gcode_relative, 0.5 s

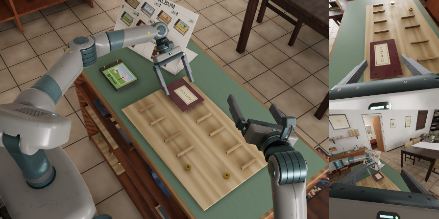R 643 -139 408, 52 80 -29, 76 -59 -28, 128. L 743 285 50, -3 -64 -76, -100 4 0, 128. Camera 43 -453 1159, 40 47 -78, 79 -62 3

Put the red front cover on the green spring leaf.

T2 G91 G1 X0.2 Y-3.3 Z-7.3
